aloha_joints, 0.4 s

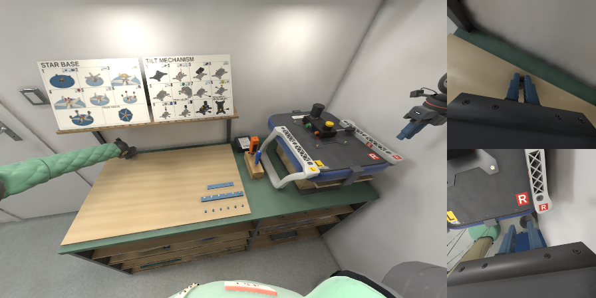R joints 115 99 -104 106 89 -100 3, 529 -764 1170, 0 0 -100, 6 -100 0, 24. L joints 68 52 -98 69 50 -38 62, 952 568 768, 54 18 -82, 32 -95 0, 10. Torso joints 769. Base. Head -6 43. Camera 143 -11 1533, 72 -7 -69, -10 -100 0
[1.190, 0.904, -1.704, 1.212, 0.878, -0.669, 1.076, 0.10, 2.004, 1.730, -1.819, 1.843, 1.547, -1.754, 0.056, 0.22, 0.769, 0.000, 0.000, 0.000, -0.100, 0.749]

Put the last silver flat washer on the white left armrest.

[1.183, 0.968, -1.718, 1.350, 0.811, -0.709, 1.170, 0.10, 2.004, 1.731, -1.818, 1.843, 1.548, -1.756, 0.056, 0.22, 0.768, 0.000, 0.000, 0.000, -0.100, 0.749]
